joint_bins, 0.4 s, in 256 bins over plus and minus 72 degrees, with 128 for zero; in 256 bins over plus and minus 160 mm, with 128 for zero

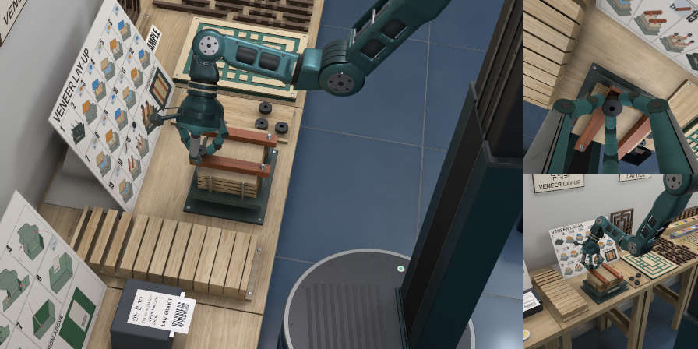R joints 9 20 79 40 -96 98, 503 8 132, 0 0 -100, -18 -98 0, 24, tips 0 -19 152, 19 11 152, -18 10 152. Torso joints 828. Base. Camera 479 1251 1487, -6 -66 -75, -100 1 7

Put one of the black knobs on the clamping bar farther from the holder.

122 115 147 103 165 195 17 128 128 128 128 128 128 128 128 128 128 128 128 128
